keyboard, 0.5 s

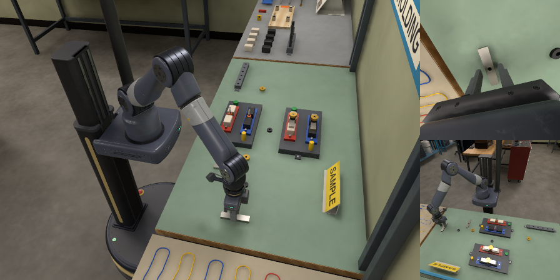R 28 944 663, 1 100 0, 24 0 97, 37. Base. Camera 1816, -4 67 74, 100 6 0

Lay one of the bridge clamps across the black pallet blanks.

> f17 s1
